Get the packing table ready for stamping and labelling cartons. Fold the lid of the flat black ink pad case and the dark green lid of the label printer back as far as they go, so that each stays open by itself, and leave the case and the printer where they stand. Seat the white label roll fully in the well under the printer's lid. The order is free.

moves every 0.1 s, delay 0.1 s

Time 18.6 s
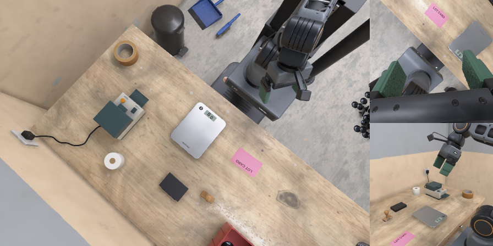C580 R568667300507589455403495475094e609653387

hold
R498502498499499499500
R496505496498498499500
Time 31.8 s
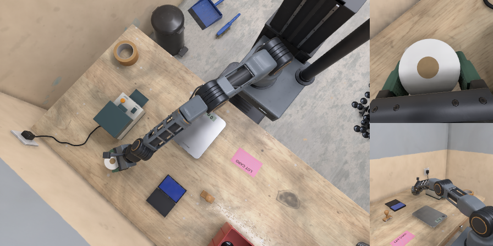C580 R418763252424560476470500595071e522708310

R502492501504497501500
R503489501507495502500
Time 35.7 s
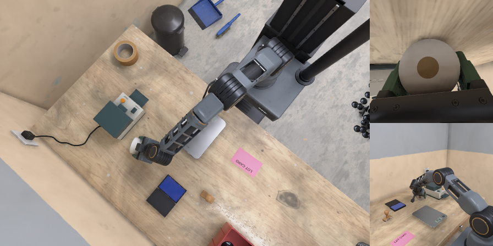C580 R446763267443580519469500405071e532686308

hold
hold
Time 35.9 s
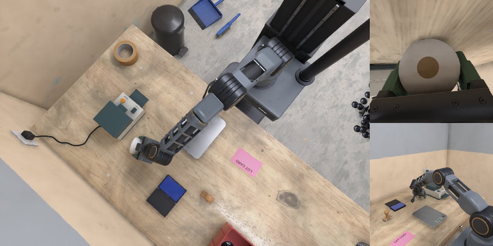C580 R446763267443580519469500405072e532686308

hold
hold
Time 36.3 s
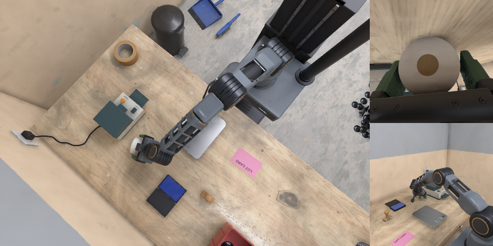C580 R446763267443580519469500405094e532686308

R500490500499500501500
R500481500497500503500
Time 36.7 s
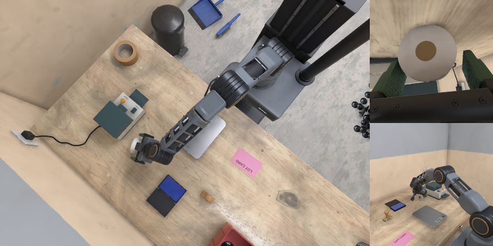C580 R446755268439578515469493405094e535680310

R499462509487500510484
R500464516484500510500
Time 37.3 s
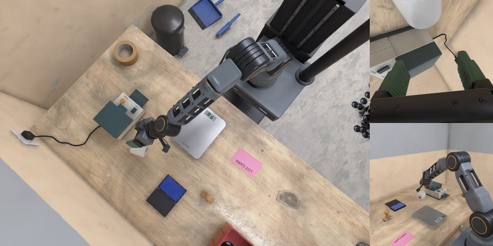C580 R446735281426565486473452417071e544659327

R498493538479503497471
R495498539480503496500
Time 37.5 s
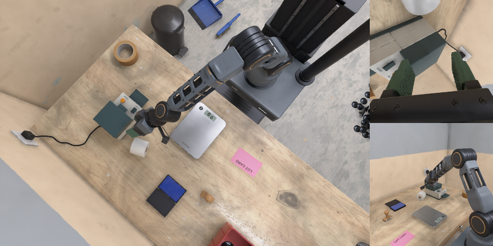C580 R445733288426564479471442423057e545657330

R493501537480503494500
R490504535480503492500
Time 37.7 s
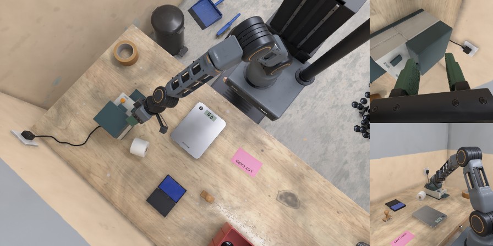C580 R444733296428563471467433433042e546655336

R487507534482502490500
R484510527484502489500
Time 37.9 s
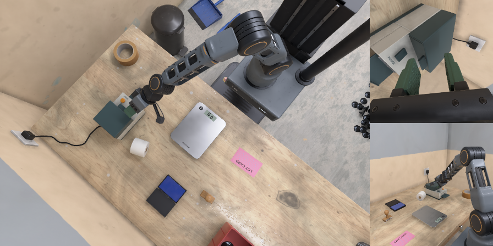C580 R441734306433563461460425447042e542656343

R483511520486501490500
R486508512491500493500
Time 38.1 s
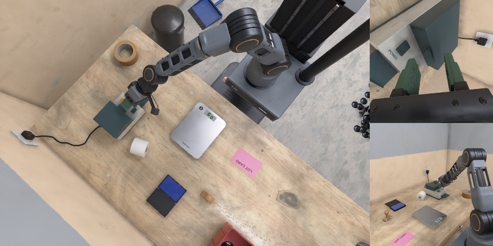C580 R438736310437564456455424454042e540657344

R490505506495500496500
R495502501
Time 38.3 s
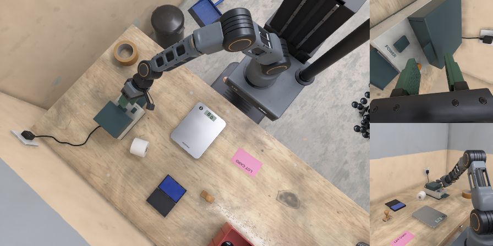C580 R435738312440564452451423458042e536660346

hold
hold
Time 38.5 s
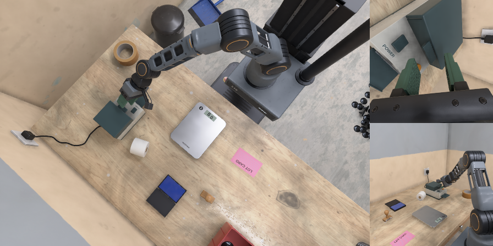C580 R434738312441564451450423459042e535661346

hold
R495506495
R490511490
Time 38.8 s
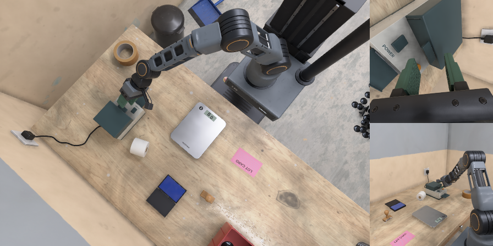C580 R434738312441564452451423459042e534662346

R488511488
R489506489
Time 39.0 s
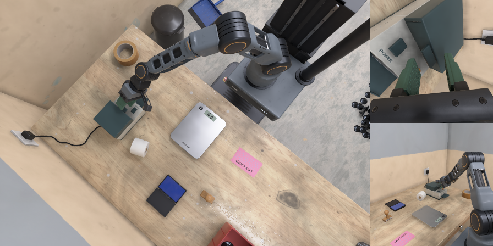C580 R431741309441564452450423459042e531665345

R491500490
R493495492
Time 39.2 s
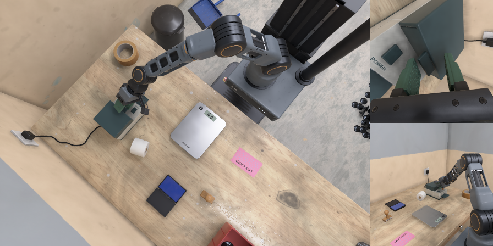C580 R430742307441564452450423459042e530666344

R494486494
R493479493
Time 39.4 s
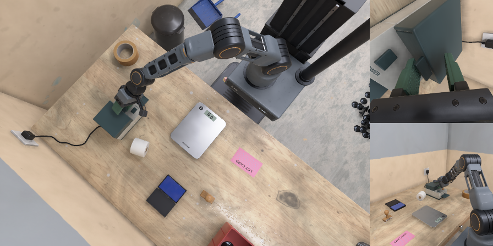C580 R428741306441565452450424459042e530666343

R492476491
R490475489
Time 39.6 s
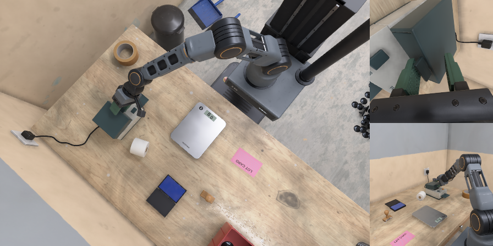C580 R427737304441565452450424459042e530666343

R488475486
R487477485499501501500
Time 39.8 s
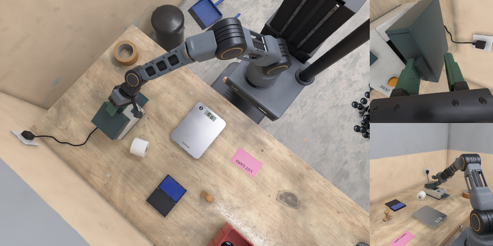C580 R425730301441565452450424459042e530666341

R486479484498500501500
R485481483498500502500
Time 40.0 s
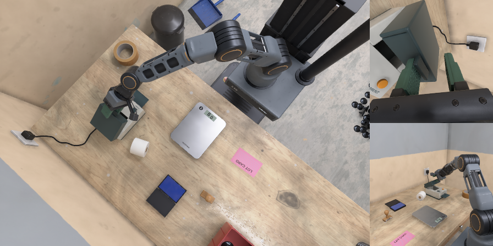C580 R422726299440564452450423459042e530667341

R484484481498500503500
R483487480497500503500
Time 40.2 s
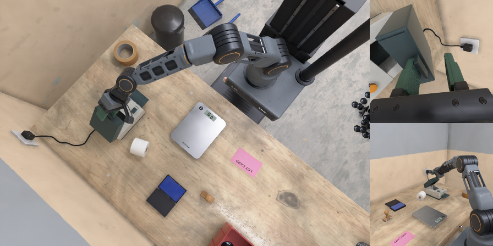C580 R419722295440563451451422460042e528669339

R482490479497500504500
R482493479498500504500
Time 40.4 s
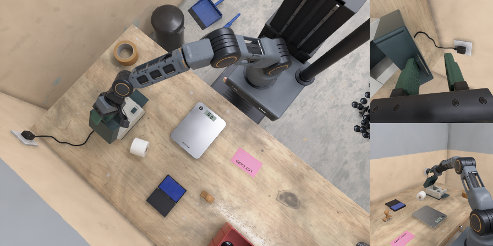C580 R414719289438560449453420462042e525674336

R484496481498500503500
R486498484498500502500
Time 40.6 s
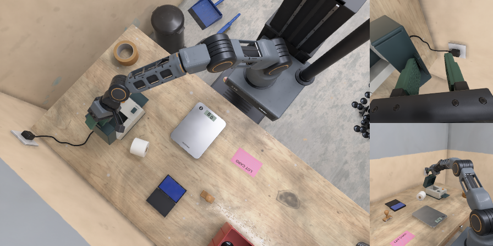C580 R412718286437558449455419463042e523677335

R488500486498500502500
R488502486
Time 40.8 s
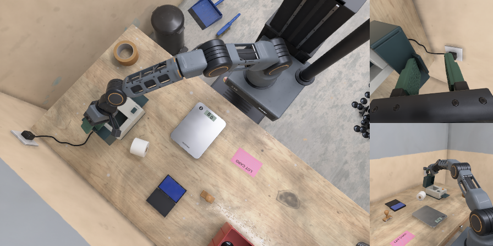C580 R408717282436556448456417464042e521681333

R489503487499500501500
R490503489
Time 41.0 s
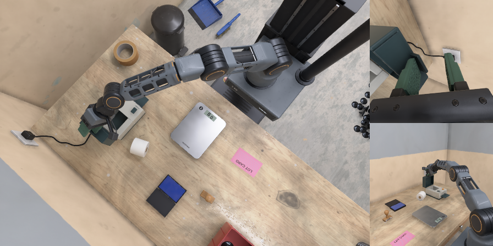C580 R405718278435555447457417465042e517690331

R495501494
R498501498
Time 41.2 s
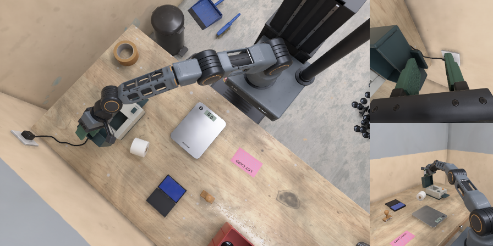C580 R404718276435555447457416466042e516693330

hold
hold
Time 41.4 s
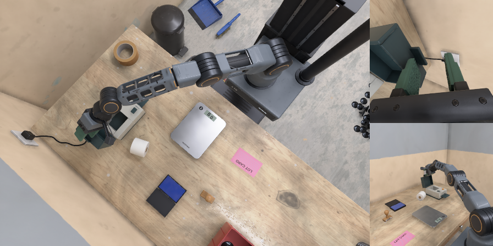C580 R403718276435555447457416466042e516695330

R504498501499501498500
R509497501497502495500
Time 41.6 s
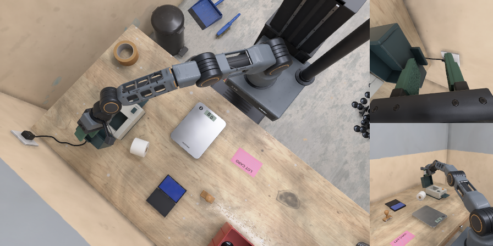C580 R403719276435555447457416466042e516695330

R518496501495504490500
R527497499493505485511
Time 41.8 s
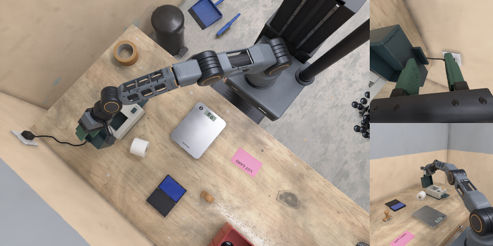C580 R405718276436556447454417468042e517691330

R534497495491506483500
R537501491489507481526
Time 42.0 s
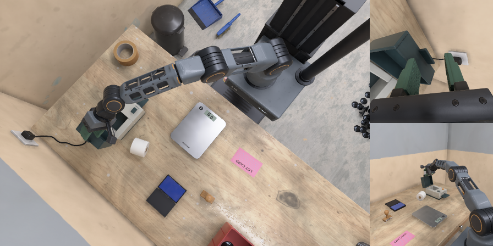C580 R411717276441560446444421474042e520684331

R537506489489507480500
R536511487490507480536
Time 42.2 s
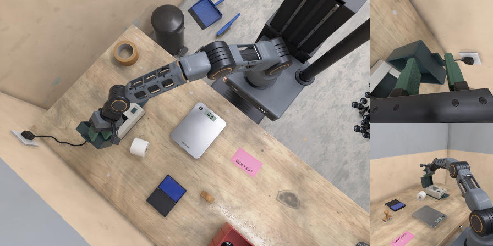C580 R421718274448564443429430486051e526674331

R534516486491507480500
R532520486492508480530
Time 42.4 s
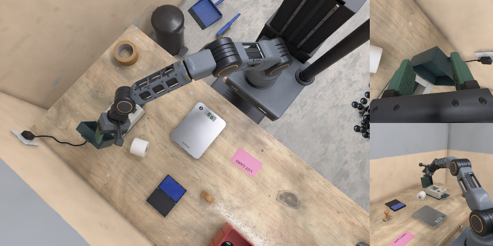C580 R429720271455567441419441495069e529671331

R528524488492509480500
R525528489492509479500
